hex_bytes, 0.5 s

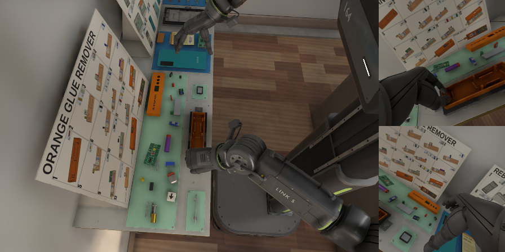R 25 543 524, -1 98 -21, -100 0 7, 81, tips 13 -10 103, 18 89 104, 3 90 105, -11 90 102, -24 88 86. L 33 657 230, -2 97 26, 100 0 7, 2, tips 13 -29 104, 14 -48 105, 5 -38 52, -9 -35 47, -18 -35 43. Base. Camera 687, 2 89 45, 100 -2 0

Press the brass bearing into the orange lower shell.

7FF7FB7FE8008008000008008008008008008008008008008008008008008008007E9802844800800800FFF800800800800800800800800800800800800800800800800800800
